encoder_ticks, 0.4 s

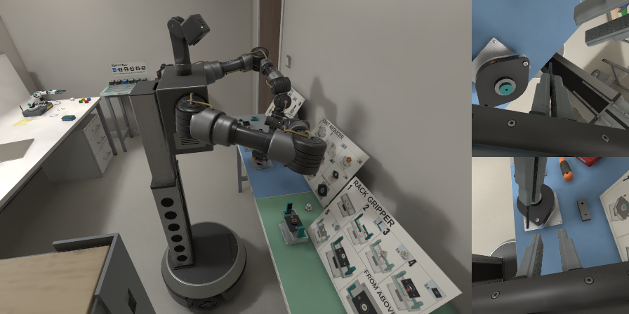R joints 81 36 -97 118 -38 -3 76, 446 -31 197, 0 71 -71, 100 0 0, 22. L joints 100 17 -114 102 -50 29 -55, 426 50 195, -38 -29 -88, -72 -51 48, 4. Torso joints 803. Base. Camera 120 -1013 818, 10 83 -55, 99 -15 -4
2973,2455,942,3388,1617,2017,2910,22,3184,2238,747,3210,1474,2376,1420,4,803,0,0,2048

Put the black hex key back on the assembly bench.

2973,2457,942,3388,1618,2018,2908,22,3041,2438,863,3351,1628,2121,1809,0,803,0,0,2048
